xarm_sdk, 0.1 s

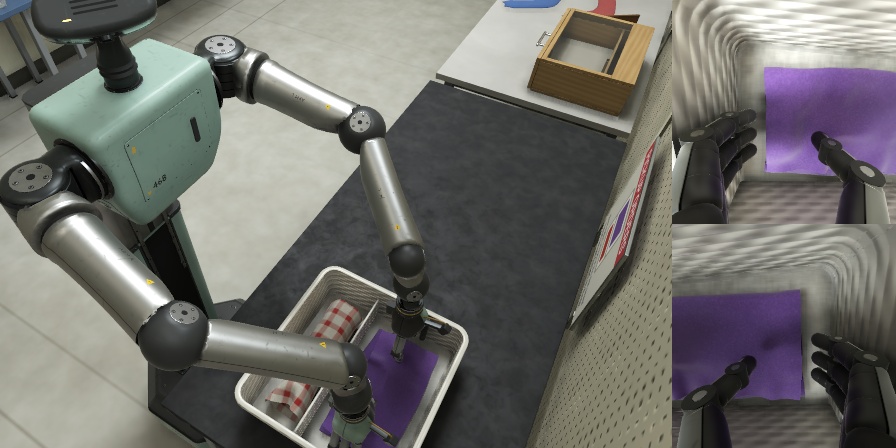R 658 -156 55, 8 4 -100, -1 -100 -5, 63, tips 0 -41 145, 23 39 147, 0 40 147, -23 39 147. L 657 87 56, 10 -4 -99, -1 -100 4, 63, tips 0 41 145, 23 -39 147, 0 -39 147, -23 -39 147. Base. Camera 795 -475 1147, -33 56 -76, 86 51 0
right.set_servo_cartesian([657.7, -155.7, 54.5, -177.4, -4.3, -0.7])
right.set_gripper_position(427)
right.move_thumb(0.0, -41.3, 144.8)
right.move_index(23.0, 39.3, 146.8)
right.move_middle(0.0, 39.7, 146.9)
right.move_ring(-23.0, 39.3, 146.6)
left.set_servo_cartesian([656.6, 86.7, 55.6, 177.6, -5.6, -0.3])
left.set_gripper_position(423)
left.move_thumb(0.0, 41.0, 145.3)
left.move_index(23.0, -39.3, 146.9)
left.move_middle(0.0, -39.4, 147.0)
left.move_ring(-23.0, -39.5, 146.8)
base.move(0.0, 0.0, 0.0)

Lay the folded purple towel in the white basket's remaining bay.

right.set_servo_cartesian([656.4, -156.3, 90.4, -176.8, -5.1, -0.7])
right.set_gripper_position(426)
right.move_thumb(0.0, -41.4, 144.7)
right.move_index(23.0, 39.5, 147.0)
right.move_middle(0.0, 39.4, 146.8)
right.move_ring(-23.0, 39.4, 146.5)
left.set_servo_cartesian([655.6, 87.0, 92.5, 177.5, -6.2, -0.3])
left.set_gripper_position(425)
left.move_thumb(0.0, 41.1, 145.2)
left.move_index(23.0, -39.7, 146.9)
left.move_middle(0.0, -39.6, 147.0)
left.move_ring(-23.0, -40.4, 147.0)
base.move(0.0, 0.2, 0.0)
